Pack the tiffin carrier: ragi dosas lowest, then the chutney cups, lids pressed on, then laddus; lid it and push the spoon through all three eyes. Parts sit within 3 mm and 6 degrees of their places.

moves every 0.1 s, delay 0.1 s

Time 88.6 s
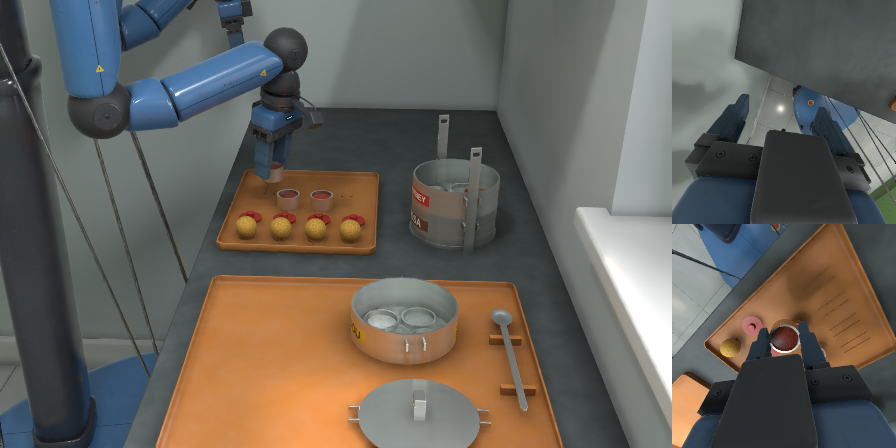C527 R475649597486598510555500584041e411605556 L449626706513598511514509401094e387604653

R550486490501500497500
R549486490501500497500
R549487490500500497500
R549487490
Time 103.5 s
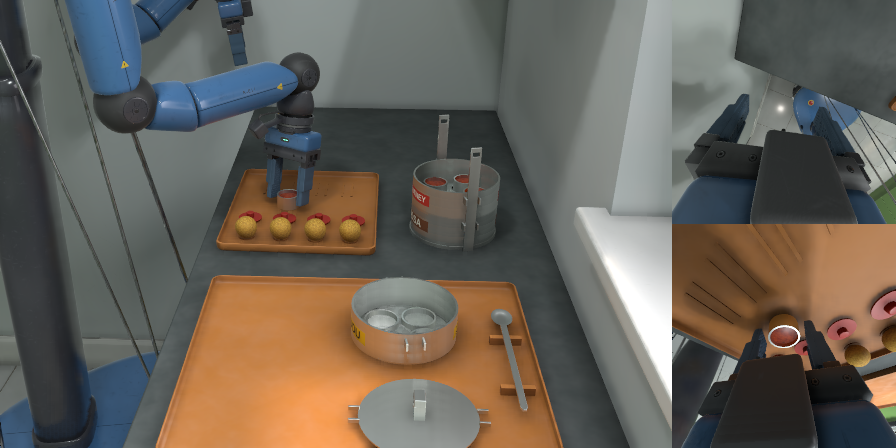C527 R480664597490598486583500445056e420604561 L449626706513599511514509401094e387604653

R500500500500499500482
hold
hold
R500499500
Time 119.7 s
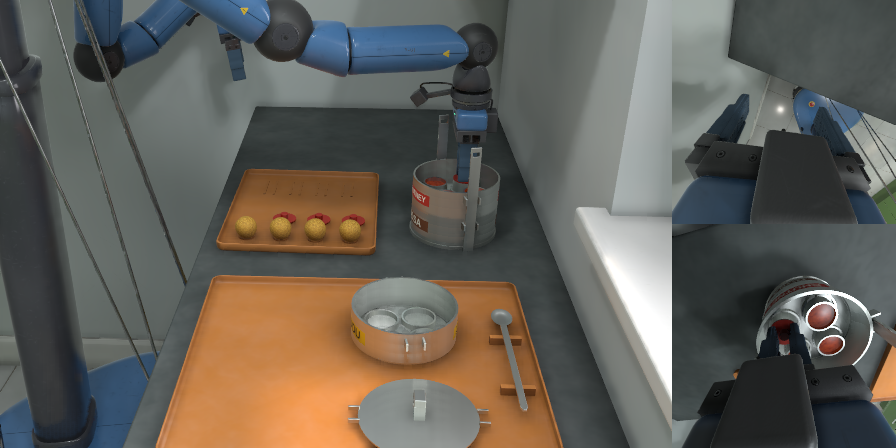C527 R560647584501600500495500400019e483578569 L448634706514598511514509401094e386612653

R499498499
R500490500
R499481500
R493468500
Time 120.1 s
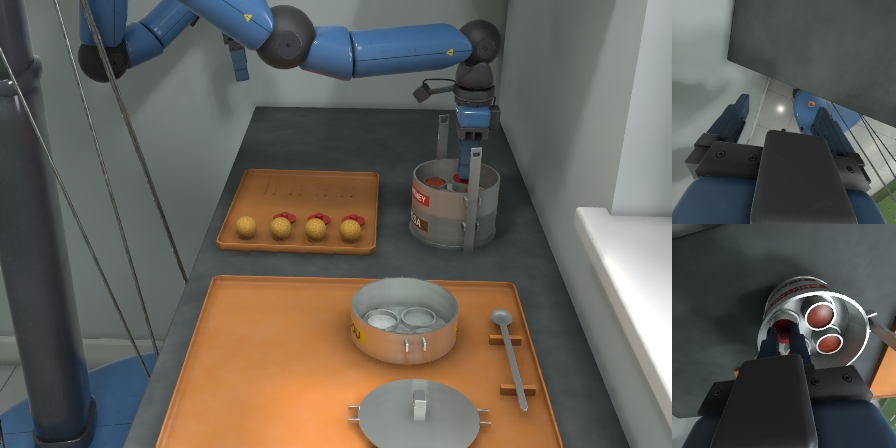C527 R560644584500600500495500400019e482580569 L450635706513599511514509401094e387613653

R486461499500500499509
R471474497
R455493494
R449503494500500500500
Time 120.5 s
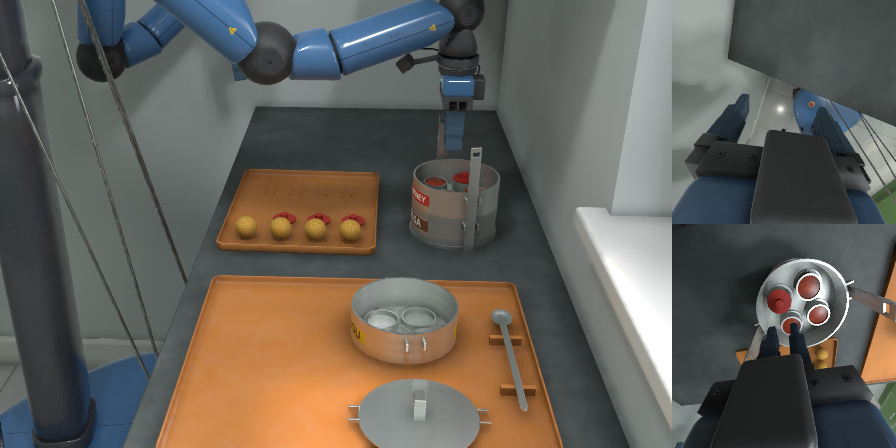C527 R550632583501600500495500400020e475587568 L449634706513599511514509401094e387612653

R448507496500500498500
R448512498500500498500
R449516499500500498500
R450518500
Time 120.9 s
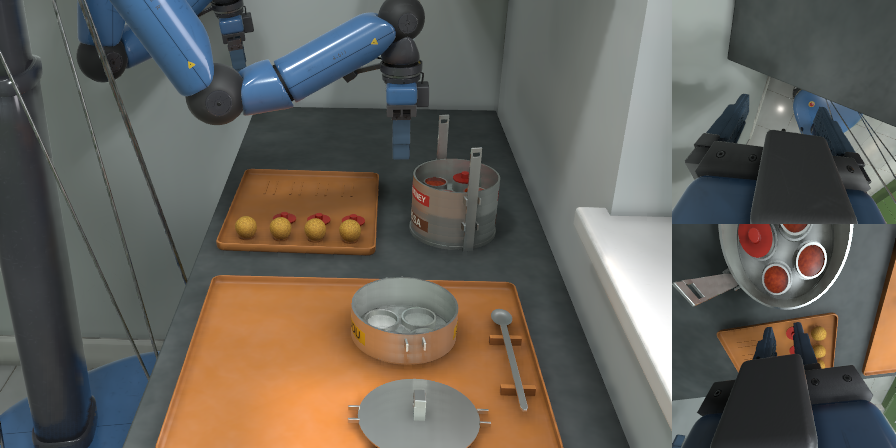C527 R528636582504600500495501400028e455602566 L449634706513599511514509401094e387612653

R450518500
R451518499500500502500
R451518500
R450518500500500502500
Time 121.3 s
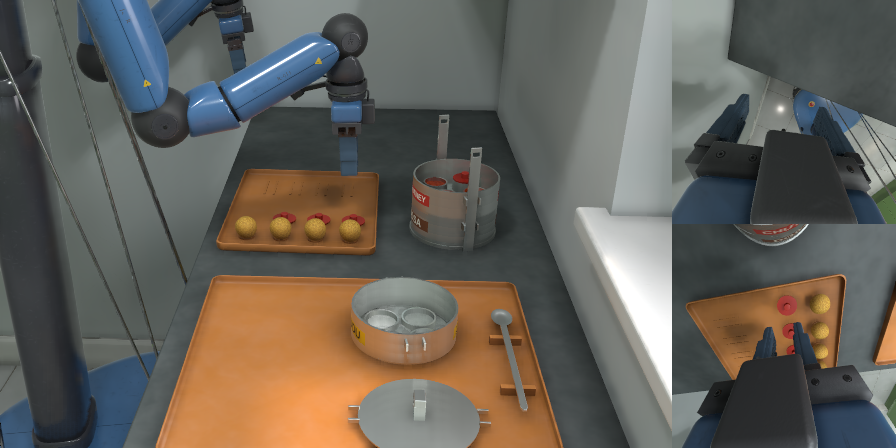C527 R506643582504600500495501400028e434611562 L449634706513599511514509401094e387612653

R450518500500500503500
R453517500500500503500
R459517500499500502500
R474516500
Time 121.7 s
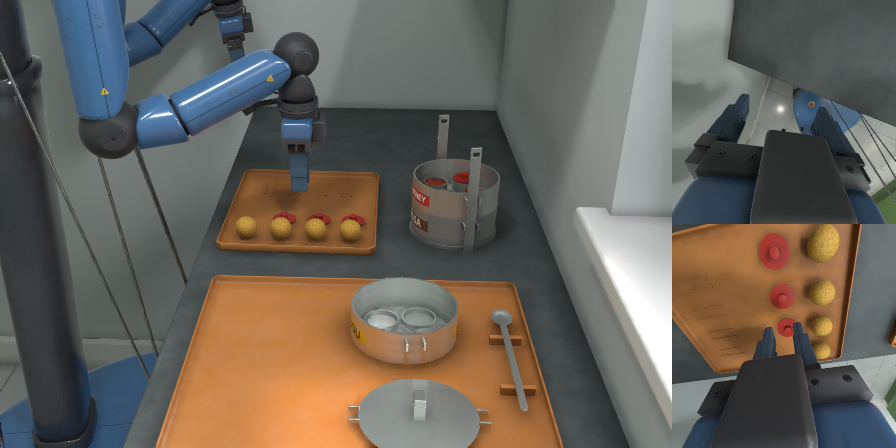C527 R485651582501600500495500400028e414614557 L449634706513599511514509401094e387612653

R489513500
R497508500
hold
hold
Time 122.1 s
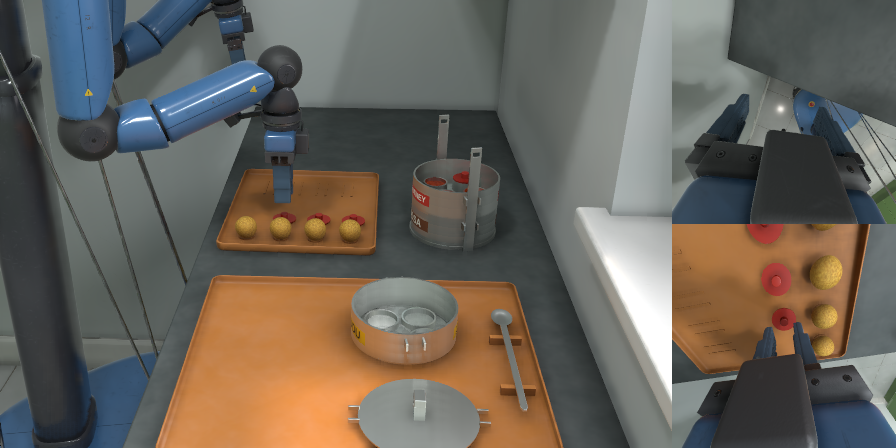C527 R480656582500600499495499400028e407613554 L449634706513599511514509401094e387612653

hold
hold
R500505500
R500511500
R500517499501500501500
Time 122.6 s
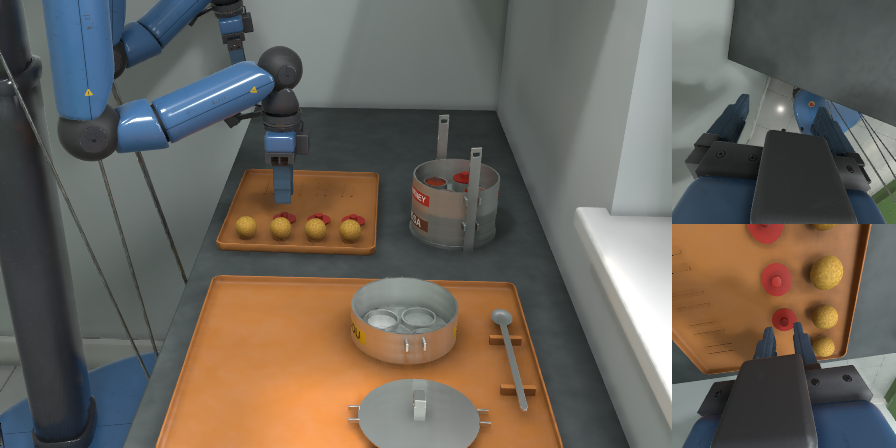C527 R480657582500600499495499400028e407613554 L449634706513598511514509401094e387612653

R500520499
R500516500
R500510500
R500505500
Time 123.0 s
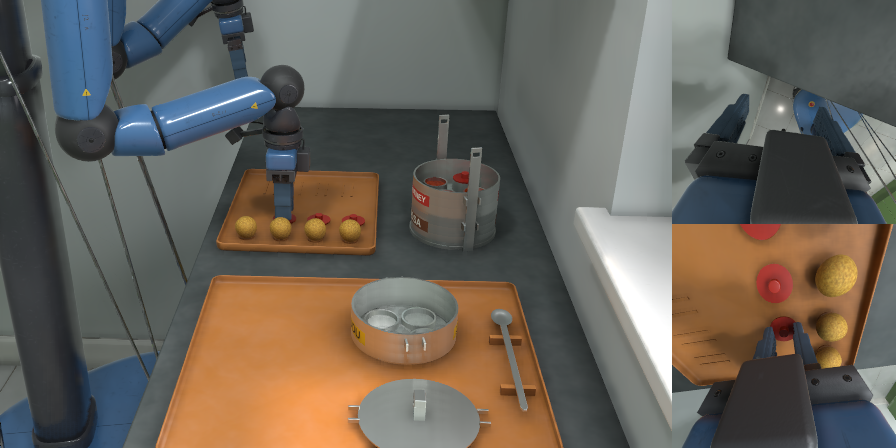C527 R480664582499600500495500400028e406613554 L449634706513599511514509401094e387612653

hold
hold
R500500500500500500482
hold
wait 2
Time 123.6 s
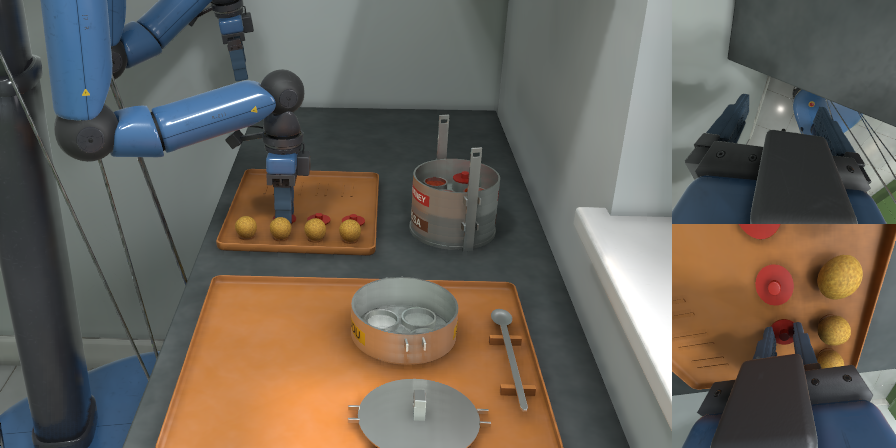C527 R480666582500600500495500400028e406613554 L449634706513599511514509401094e387612653

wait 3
R500500500500500500496
hold
hold
R501492500
R505483499
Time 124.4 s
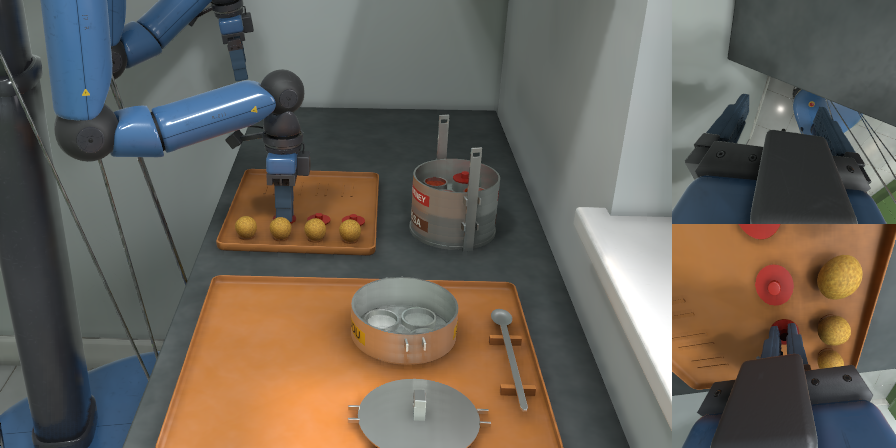C527 R480665582499600500495500400013e406613554 L449634706513599511514509401094e387612653

R517476495
R529472491
R537472488500500499500
R541474487500500498500
